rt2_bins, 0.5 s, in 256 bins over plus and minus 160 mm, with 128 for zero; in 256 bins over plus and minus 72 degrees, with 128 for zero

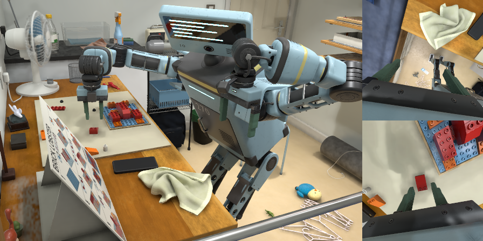R 556 -176 76, -1 0 -100, -90 43 1, 42. L 334 384 226, 0 0 -100, 0 -100 0, 110. Base. Camera 973 1022 645, -52 -74 -42, -83 55 5

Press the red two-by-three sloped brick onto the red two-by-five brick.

0 132 129 114 128 127 127 157 128 128 128 128 128 128 0 128 128 128
